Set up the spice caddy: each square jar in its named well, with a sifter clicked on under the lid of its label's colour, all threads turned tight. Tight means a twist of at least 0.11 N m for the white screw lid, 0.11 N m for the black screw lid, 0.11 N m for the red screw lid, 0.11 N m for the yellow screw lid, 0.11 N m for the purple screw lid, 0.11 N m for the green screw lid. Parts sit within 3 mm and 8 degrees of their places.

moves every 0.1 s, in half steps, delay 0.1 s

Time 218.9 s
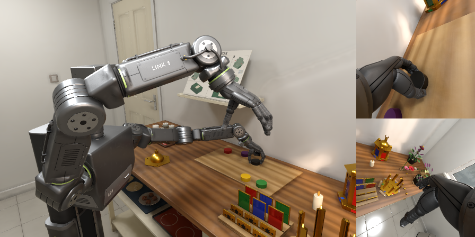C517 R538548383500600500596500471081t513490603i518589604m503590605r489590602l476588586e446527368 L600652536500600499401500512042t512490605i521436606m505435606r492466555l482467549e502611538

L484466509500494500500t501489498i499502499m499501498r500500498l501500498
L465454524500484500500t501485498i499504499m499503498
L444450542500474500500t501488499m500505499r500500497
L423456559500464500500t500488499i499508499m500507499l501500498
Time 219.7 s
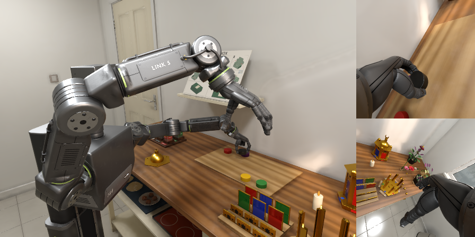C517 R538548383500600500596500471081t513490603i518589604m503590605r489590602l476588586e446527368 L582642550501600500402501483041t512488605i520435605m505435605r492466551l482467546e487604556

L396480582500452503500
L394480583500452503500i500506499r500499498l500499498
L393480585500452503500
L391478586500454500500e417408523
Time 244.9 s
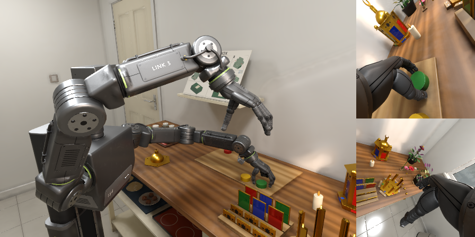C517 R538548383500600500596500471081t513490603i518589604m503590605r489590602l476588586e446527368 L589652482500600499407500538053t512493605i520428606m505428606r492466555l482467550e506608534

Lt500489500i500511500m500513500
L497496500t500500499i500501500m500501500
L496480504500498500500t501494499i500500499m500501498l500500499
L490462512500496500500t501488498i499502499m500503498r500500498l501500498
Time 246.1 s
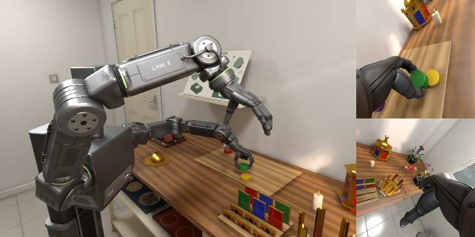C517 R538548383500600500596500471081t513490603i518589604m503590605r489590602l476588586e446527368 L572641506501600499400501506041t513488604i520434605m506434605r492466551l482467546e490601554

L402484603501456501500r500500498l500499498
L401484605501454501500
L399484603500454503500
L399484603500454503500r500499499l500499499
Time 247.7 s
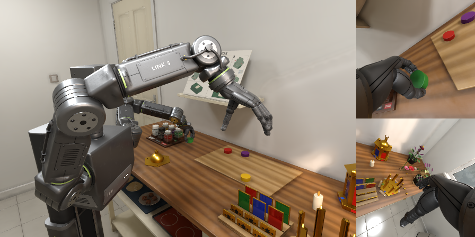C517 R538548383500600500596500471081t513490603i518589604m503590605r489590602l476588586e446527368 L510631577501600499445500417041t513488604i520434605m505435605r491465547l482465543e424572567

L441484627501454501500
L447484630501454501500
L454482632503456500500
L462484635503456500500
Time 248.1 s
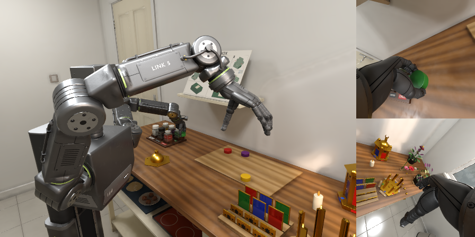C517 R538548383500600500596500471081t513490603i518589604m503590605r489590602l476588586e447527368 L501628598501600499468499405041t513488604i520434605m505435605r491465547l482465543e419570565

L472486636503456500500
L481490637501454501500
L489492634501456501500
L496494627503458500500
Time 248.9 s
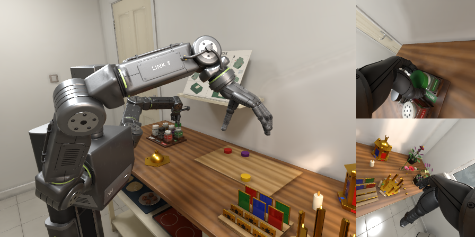C517 R538548383500600500596500471081t513490603i518589604m503590605r489590602l476588586e446527368 L496627639500600500514500401041t513488604i520434605m505435605r491465547l482465543e436573570

L503512511500496500500
hold
hold
L499498499501500499500
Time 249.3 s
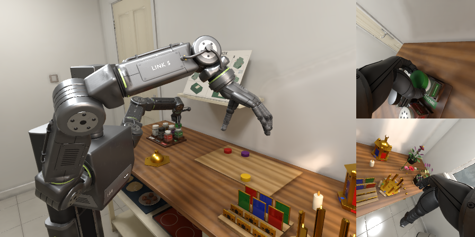C517 R538548383500600500596500471081t513490603i518589604m503590605r489590602l476588586e446527368 L496629641500600500516500401041t513488604i520434605m505435605r491465547l482465543e441575570

hold
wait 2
L496500498
L494506497
L493510496
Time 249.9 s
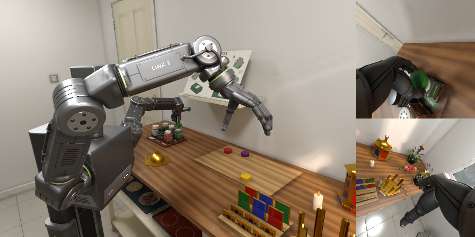C517 R538548383500600500596500471081t513490603i518589604m503590605r489590602l476588586e446527368 L497629641500600501516501401041t513488604i520434605m505435605r491465547l482465543e440575570

L494512497
L496512498
L497512497
L497510497
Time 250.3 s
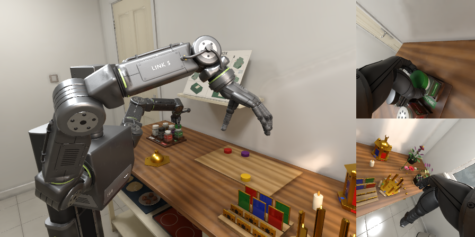C517 R538548383500600500596500471081t513490603i518589604m503590605r489590602l476588586e446527368 L496631641500600501516501401041t513488604i520434605m505435605r491465547l482465543e440575570

L497510497i498506500m501507499r500499500
L499510499
L499510499
L499510499
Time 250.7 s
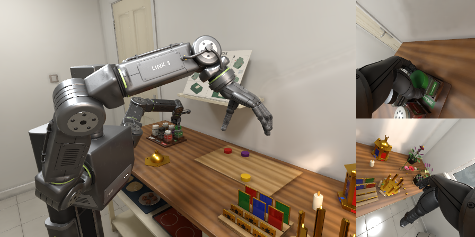C517 R538548383500600500596500471081t513490603i518589604m503590605r489590602l476588586e446527368 L496633641500600501516501401041t513488604i519434605m506434606r491464547l482465543e440576570

hold
hold
hold
L497502500
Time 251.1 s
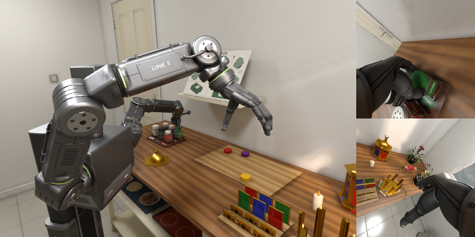C517 R538548383500600500596500471081t513490603i518589604m503590605r489590602l476588586e446527368 L496634641501600501516501401041t513488604i519434606m506435606r491464547l482465543e441576570

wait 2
L500500500500514500500
L501500501500532500500
L501500501499560501500
L500500500499586501500
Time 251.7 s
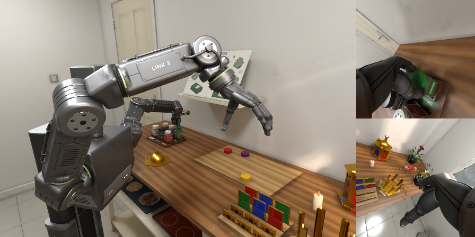C517 R538548383500600500596500471081t513490603i518589604m503590605r489590602l476588586e446527368 L496634641500600501506501400041t513488604i519434606m506435606r491464547l482465543e439576570

L499500499499608499500
L499500499500622497500
L497500500500628497500
L499500501501628499500
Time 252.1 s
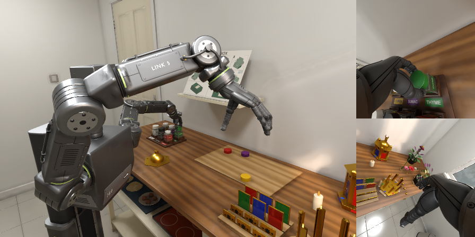C517 R538548383500600500596500471081t513490603i518589604m503590605r489590602l476588586e447527368 L496634641500600499449499414041t512488604i519434606m506435606r491464547l482465543e431579570

L499500501501622499500
L500500500500614497500
L499500499500592497500
L500500497500558497500
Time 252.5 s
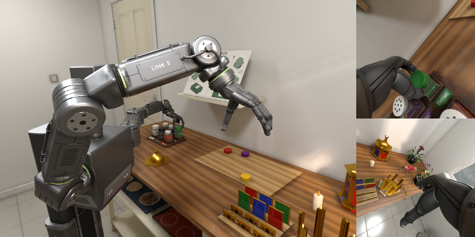C517 R538548383500600500596500471081t513490603i518589604m503590605r489590602l476588586e447527368 L496634641499600499406499466041t514488604i519434606m506435606r491464547l482465543e436591572

L499500496500528497500
hold
Lt499487499i500505499m500505498
hold
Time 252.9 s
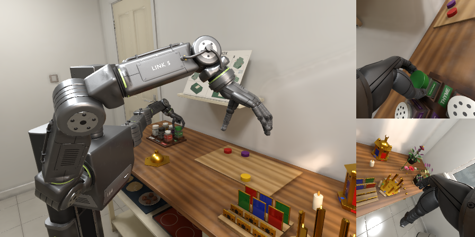C517 R538548383500600500596500471081t513490603i518589604m503590605r489590602l476588586e447527368 L496634641501600499401501483041t513488604i519435606m506435606r491464547l482465543e446592572

Lt499489499i500504499
L500500497501496501500t500496500i500501500m500502500
L500500497501488501500t501500500i500499501m500499501
L499500499500466500500t501501500i499498501m500498501
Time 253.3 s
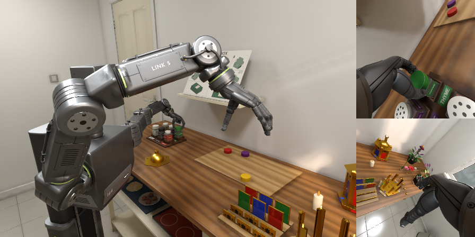C517 R538548383500600500596500471081t513490603i518589604m503590605r489590602l476588586e447527368 L496635641500600499402500482043t512490604i519435605m506435605r491464547l482465543e446592572

L499500499500442500500t501501500i499498500m500498500
L497500497500414500500t500501500i500497500m500497500
L497498494501394499500t500504500i500495500m500494500r500500501l500500501
L497496494502380496500i501496500l500500502
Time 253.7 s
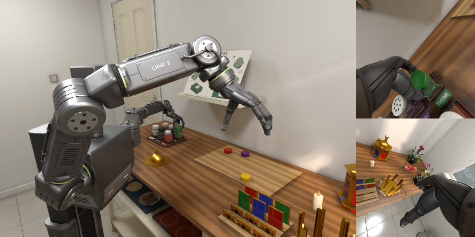C517 R538548383500600500596500471081t513490603i518589604m503590605r489590602l476588586e447527368 L496635642499600499414498449048t513492604i519431606m506432606r491464547l482465543e435590571

L500496494502376496500t500502500r500502505l500501503
L502498496502374496500t500499500r500501503l501502505
L501500499501374499500l500501503
L500498500503372497500r500502503
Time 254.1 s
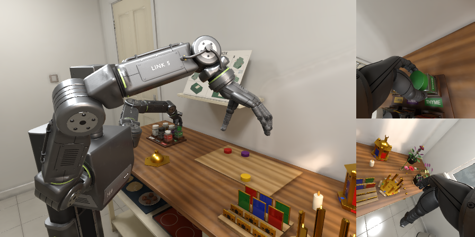C517 R538548383500600500596500471081t513490603i518589604m503590605r489590602l476588586e447527368 L496635641500600499467499406054t513494604i519428606m506428606r491465551l482467547e432577570

L500498500503376497500r500502503l500500501
L497498497501408499500
L497498497500448500500r500500501l500500501
L497498497500478500500r500499501l500500501
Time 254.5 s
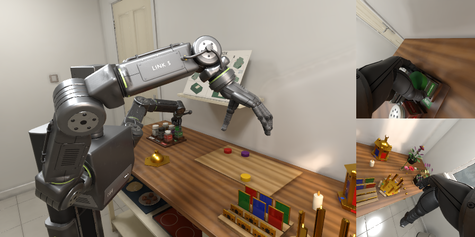C517 R538548383500600500596500471081t513490603i518589604m503590605r489590602l476588586e446527368 L497635641501600500528500404053t513494604i519428606m506428606r491467554l482467548e444575570

hold
L496498498r500499501l501500501
hold
L497498497500502500500t500495500i500503499m499505499l501501501
L496498498500508500500t500489500i500508499m499511499
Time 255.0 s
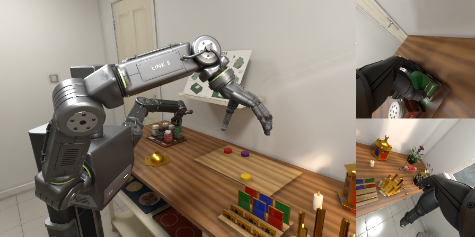C517 R538548383500600500596500471081t513490603i518589604m503590605r489590602l476588586e446527368 L497635641500600501534500406053t513494604i519428606m506428606r492466555l482467550e446576570

L496496498500522500500t500488500i500511500m500512500
L496496501500542500500t500493500i500512500m500506500
L497498500500568500500t500498499i500499500m500501499
L496498498500594500500t500492499i500500499m500502498r500500499l500500499
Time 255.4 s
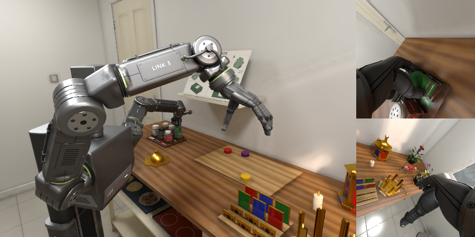C517 R538548383500600500596500471081t513490603i518589604m503590605r489590602l476588586e446527368 L497635641500600500523500403041t513489605i520436606m505435606r492466555l482468550e444575570

L497498497499612499500t500486498i500501499m500504498r500500497l500500498
L496498498500622497500i500504500m500506499l501500498
L497498500500626497500i499506500m500508499l501500498
L497498500501628499500r500500498l501500498
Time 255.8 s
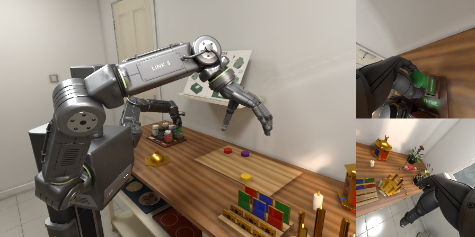C517 R538548383500600500596500471081t513490603i518589604m503590605r489590602l476588586e446527368 L496635641500600499466499406041t514487604i520434605m505434605r492466553l482467549e433576570

L499496501502626496500t499488498i499506499r500500498l500500498
L499498501500620497500r500500498l500500498
L500498500500608497500
L502498496500578497500r500500498l500500498
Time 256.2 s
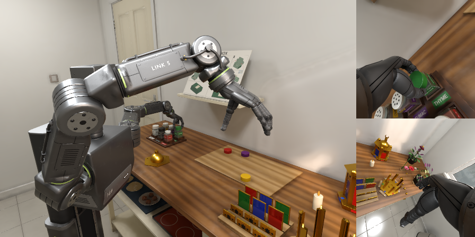C517 R538548383500600500596500471081t513490603i518589604m503590605r489590602l476588586e447527368 L496635641499600499413499450041t514488604i520435605m505435605r492466551l482467546e433589571

L500498494500544497500
hold
L497498497m500506498r500499498l500499499
hold
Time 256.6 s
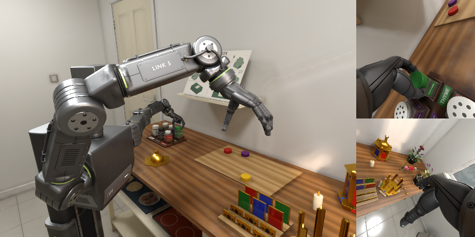C517 R538548383500600500596500471081t513490603i518589604m503590605r489590602l476588586e447527368 L496635641500600500402500482041t514488604i520436605m505435605r492466549l482467544e445592572

hold
L500498497500494500500t499493500i500502500m500503500
L500498497500486500500t500499500i500501500m500501500r500500501
L499498499500464500500t500501500i500499500m500499500l500501500
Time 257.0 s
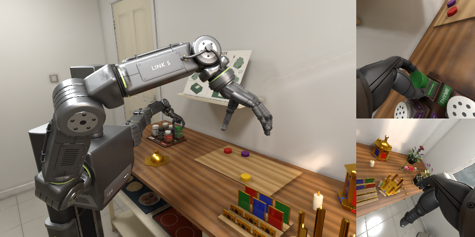C517 R538548383500600500596500471081t513490603i518589604m503590605r489590602l476588586e446527368 L496635641500600499402500482041t513489604i520436605m505435605r492466548l482466544e445592572

L497498497500440500500t500501500i500498500m500498500
L497498497500412500500t500501500i500497500m500498500
L496498496501392499500t500502500i500497500m500497500
L499498496500380497500t500504500i500495500m500495500r500500502l500500502
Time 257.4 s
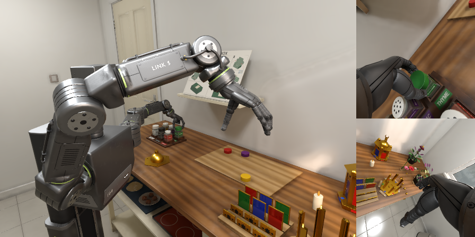C517 R538548383500600500596500471081t513490603i518589604m503590605r489590602l476588586e446527368 L496635641499600499411499454046t513491605i520433605m505433605r492466549l482467544e434589571

L500496494502376496500t500503500r500500503l501500503
L502498496502374496500t500501500l500499504
L500498497503374497500l500500503
L500498500503372497500r500500502l500500503
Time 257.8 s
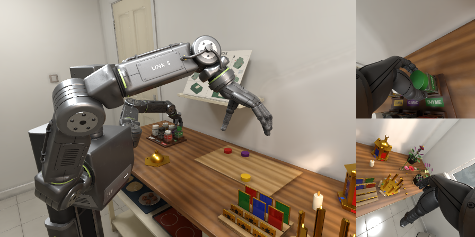C517 R538548383500600500596500471081t513490603i518589604m503590605r489590602l476588586e447527368 L496635641500600499461499408053t513494605i520429605m505428605r492466551l482467547e433576570

L500498500503378500500
L499500499503412500500
L497500497500450500500r500500502
hold
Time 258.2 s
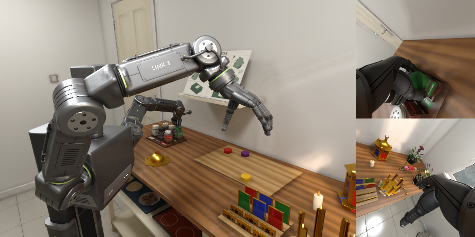C517 R538548383500600500596500471081t513490603i518589604m503590605r489590602l476588586e446527368 L497635641500600500526500403053t513494605i520428605m505428605r492466553l482467549e445574570

hold
hold
hold
L499498499500506500500t500494500i500506500m500506500
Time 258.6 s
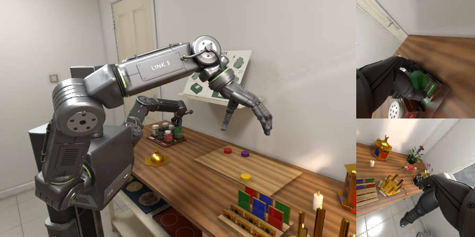C517 R538548383500600500596500471081t513490603i518589604m503590605r489590602l476588586e446527368 L497635641500600500534500406053t513494605i520428605m505428605r492466555l482467550e447575570

L497498500500514500500t500489500i500511500m500511500
L496498501501534499500t499488500i500512500m500512500
L494496500501556499500t499496500i500509500m500501500
L496498498500584500500i500500499m500501499
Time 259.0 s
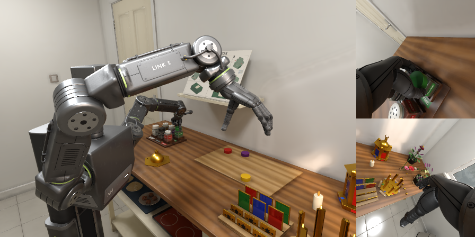C517 R538548383500600500596500471081t513490603i518589604m503590605r489590602l476588586e446527368 L497635641500600500527500404041t513489605i520436606m505434606r492466555l482467550e445574570

L497498497500606500500t500490498i499501499m500503498r500500498l501500499e428508499
L497498497499620499500t501486498i499503499m500505498l501500498
L496498498500628497500i499505499r500500498
L496498501500630497500t500487498i500507499m500507498r500500498l501500498
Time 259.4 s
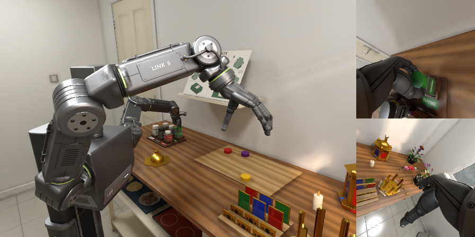C517 R538548383500600500596500471081t513490603i518589604m503590605r489590602l476588586e446527368 L497635641500600499474499404041t513488604i520435605m505434605r492466553l482467549e435574570

L497496503503628497500r500500498l500500498
L500496500502620496500m500507499r500500498
L500498500500612497500r500500498l500500498
L500498497500592497500
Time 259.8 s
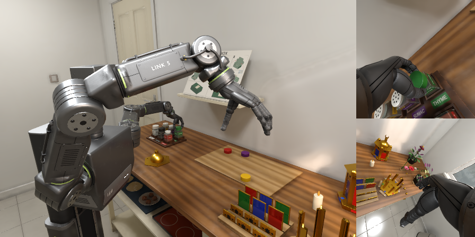C517 R538548383500600500596500471081t513490603i518589604m503590605r489590602l476588586e447527368 L496635641499600499417499445041t514488604i520436605m505434605r492466551l482467546e432587571

L502498496500560497500r500500498l500499498
hold
hold
Li499505500r499499499l500499499
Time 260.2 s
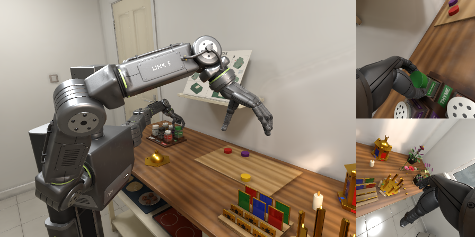C517 R538548383500600500596500471081t513490603i518589604m503590605r489590602l476588586e447527368 L497635641500600499402500482041t514488604i520436605m505435605r492466549l482466544e445592572

L497498497
hold
hold
L497498497500494500500t499490499i499505499m500505499r500499499
